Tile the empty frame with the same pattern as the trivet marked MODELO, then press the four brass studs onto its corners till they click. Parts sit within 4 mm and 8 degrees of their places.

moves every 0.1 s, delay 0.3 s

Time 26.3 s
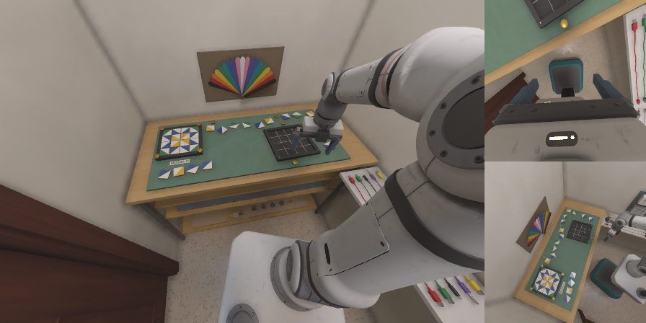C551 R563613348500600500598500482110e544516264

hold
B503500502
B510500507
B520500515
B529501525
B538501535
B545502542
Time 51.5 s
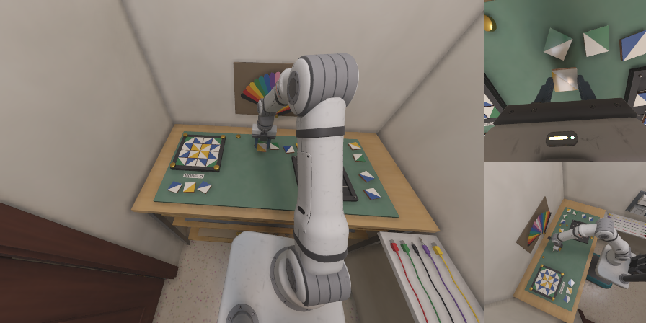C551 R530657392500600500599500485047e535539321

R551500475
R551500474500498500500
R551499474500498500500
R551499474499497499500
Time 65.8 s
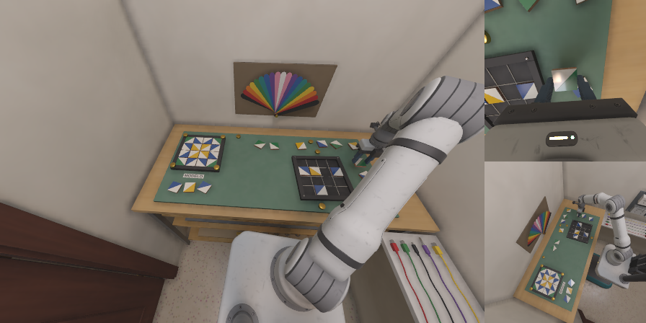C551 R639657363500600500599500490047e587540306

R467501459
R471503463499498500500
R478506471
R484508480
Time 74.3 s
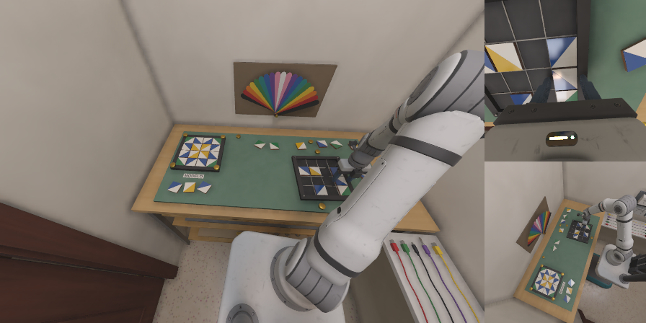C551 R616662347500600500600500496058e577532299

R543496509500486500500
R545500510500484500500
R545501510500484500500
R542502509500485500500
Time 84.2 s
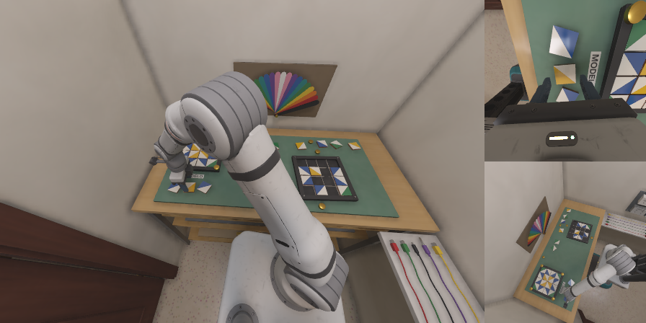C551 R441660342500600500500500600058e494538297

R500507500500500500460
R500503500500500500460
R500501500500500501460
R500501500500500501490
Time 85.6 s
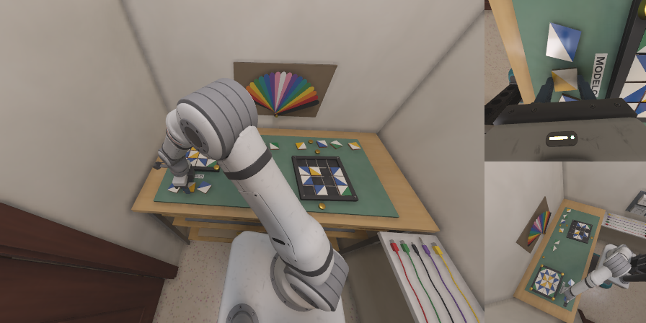C551 R441667342500600500501500600047e492541299

R532482502
R544487502
R553494503500501499500
R556498503
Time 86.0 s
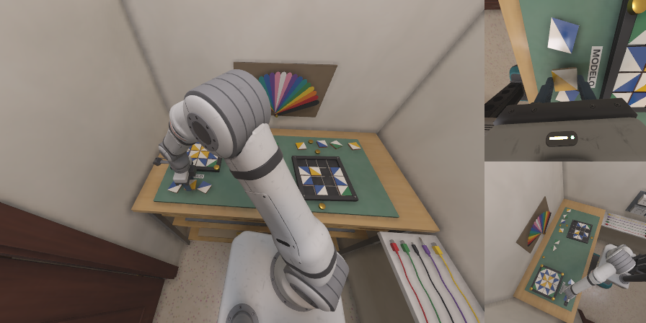C551 R446659342499600500501500600047e499535296

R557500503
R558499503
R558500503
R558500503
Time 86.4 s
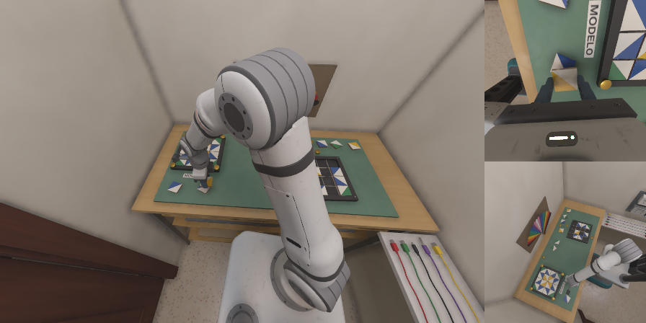C551 R465656343499600500502500600047e508530295

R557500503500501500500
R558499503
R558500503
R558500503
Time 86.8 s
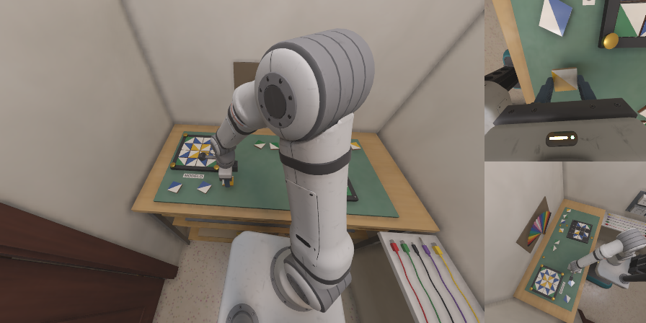C551 R489656344499600500502500600047e520525293

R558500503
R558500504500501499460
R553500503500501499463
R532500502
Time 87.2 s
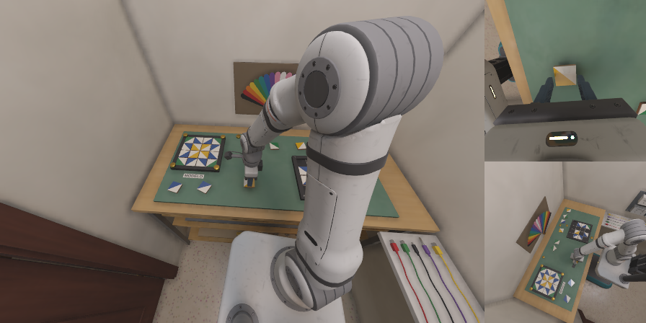C551 R512656345499600500503500600046e531523291

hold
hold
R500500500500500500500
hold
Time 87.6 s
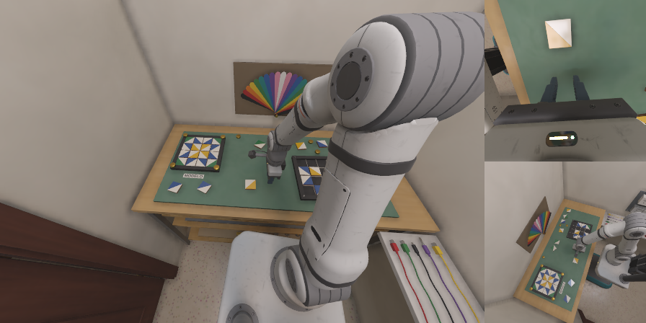C551 R532656346499600500504500600022e539522291

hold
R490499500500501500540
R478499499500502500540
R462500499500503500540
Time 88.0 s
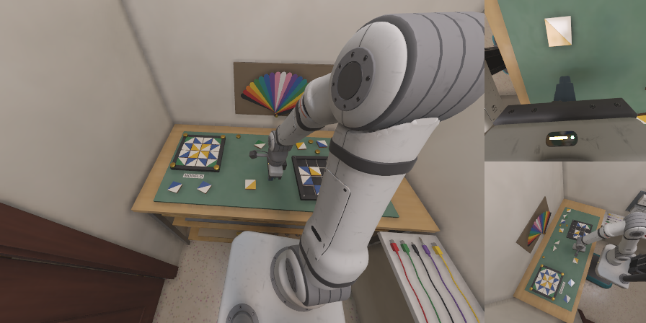C551 R533656346499600500504500600000e539522290

R451500498500504500540
R445500498500504500540
R444500498500505500500
R444500498500505500500
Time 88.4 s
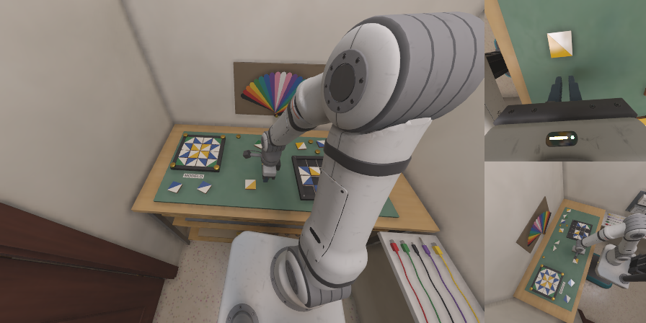C551 R522656346499600500507500600022e534522291

R444500498500505501500
R444500498500504501500
R444500498500504501500
R444500498499504500500
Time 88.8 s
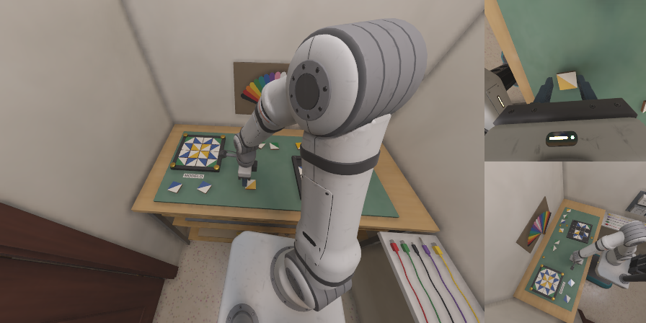C551 R499656345500600500513500599057e524524292

R444499498499505500500
R444500498500505501500
R444500498500505501500
R444500498500504501500
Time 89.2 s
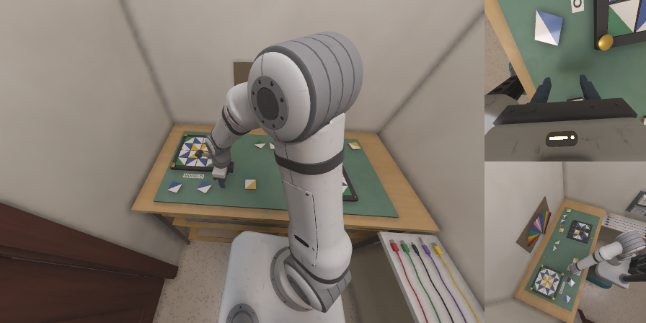C551 R476656344500600500519500598057e512528295

R445500498500504500500
R445500498500504500500
R445500498500504501500
R449503499500504501500
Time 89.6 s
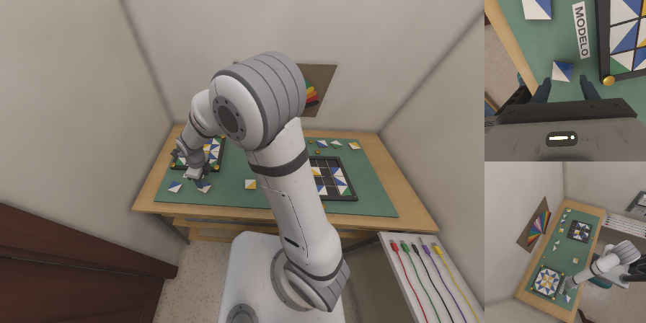C551 R456656344500600500525500597057e504532296

R456505499500504501500
R469507499
R480507499500502500500
R491505500500501500500
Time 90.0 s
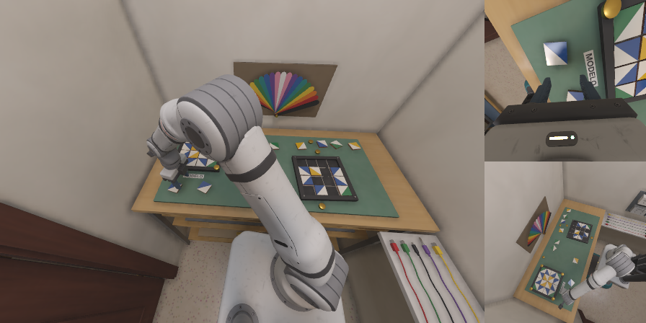C551 R434657343500600500530500595057e491540297

hold
hold
hold
hold
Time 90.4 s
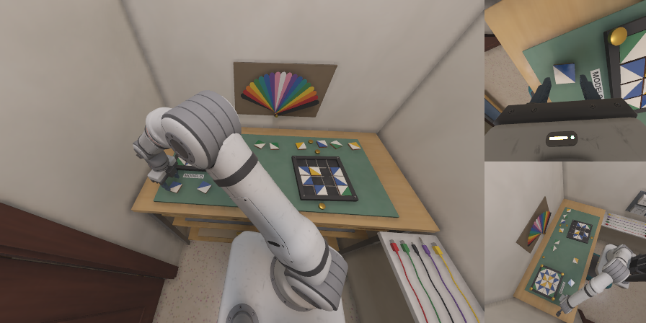C551 R424660343500600500533500594057e485545298

R500510499
R501518498
R500520498500499500500
R500513500500499500460
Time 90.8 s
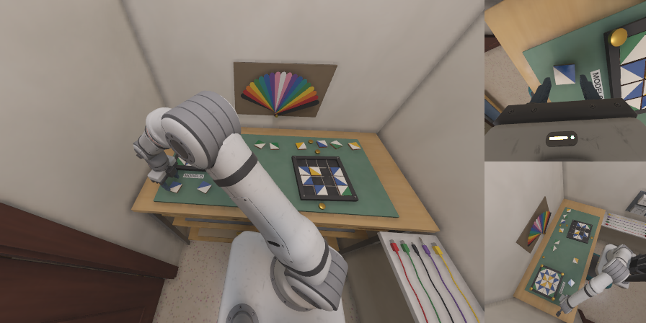C551 R424660343500600500533500594057e485546299

R500506500500500500460
R500503500500500500460
R500501500500500500460
R500500500500500500460
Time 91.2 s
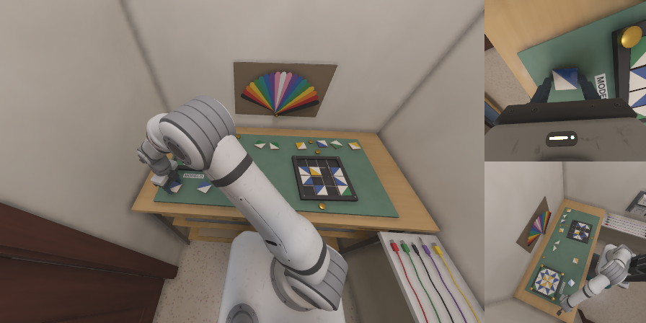C551 R424667342500600500533500595057e483548300

R500500500500500500490
R500500500500500500490
R500500500500500500490
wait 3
R500493500
R502484500500501500500
R508478502500506500500
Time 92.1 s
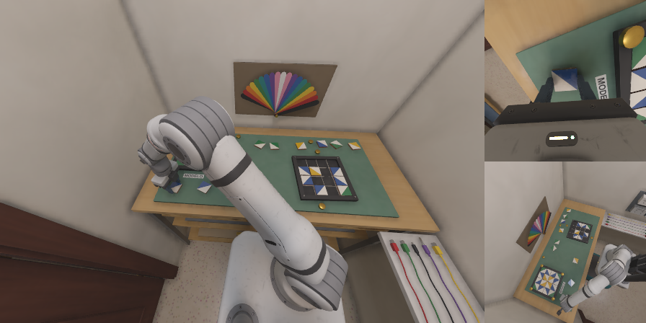C551 R424667342500600500533500595047e482548300

R516478503500512500500
R527483505500517500500
R536487507500519500500
R543492508500520500500
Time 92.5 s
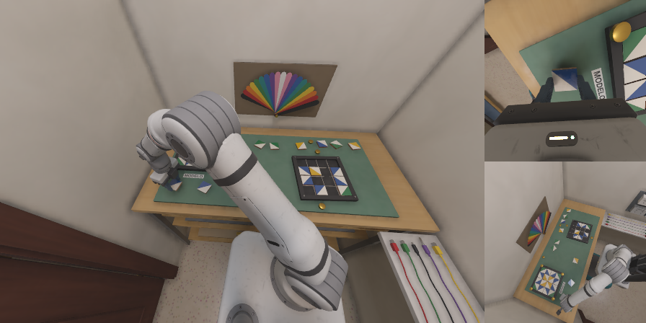C551 R427660343500600500540500592047e487544298

R546497509500520499500
R547500509500520499500
R547500508500520499500
R547500508500520500500
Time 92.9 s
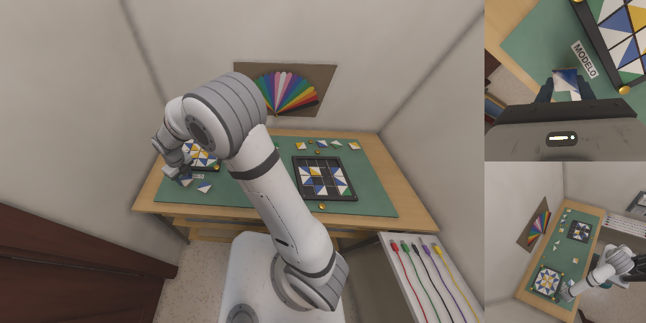C551 R441656346499600500561501579047e494538298

R547499509500520500500
R547499509500520500500
R547500509500520499500
R547500508500520499500
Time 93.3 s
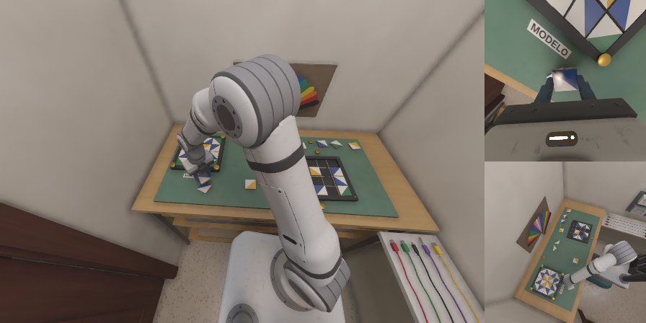C551 R463656349499600499583501555047e507532298

R547500509500520499500
R547499509501520500500
R547500509500520500500
R547500508500520499500
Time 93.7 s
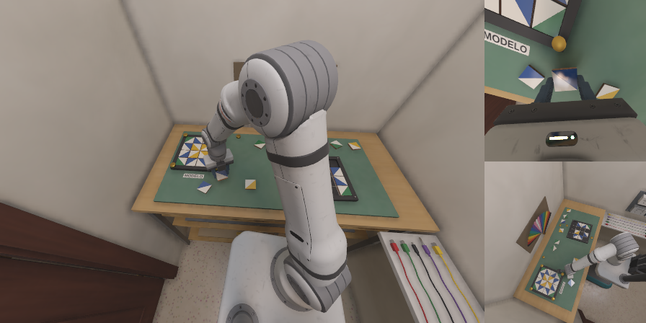C551 R480656352500600499594500533047e514530299

R547500508500521499500
R546499509500520499500
R547499509500520500500
R547500509500520500500
